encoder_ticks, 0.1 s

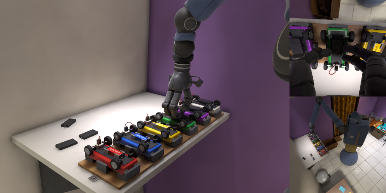R joints 24 136 -73 125 -36 15 45, 188 -789 868, 0 0 -100, 66 75 0, 30, tips 0 -29 159, 15 24 160, -15 24 160. Torso joints 589. Base. Camera 356 109 1231, -4 -95 -31, -100 3 3
2316,3599,1220,3468,1635,2219,2563,30,0,-29,159,15,24,160,-15,24,160,589,0,0,2048

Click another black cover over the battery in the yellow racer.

2315,3613,1231,3470,1629,2233,2564,43,0,-35,159,15,32,160,-15,32,160,589,0,0,2048
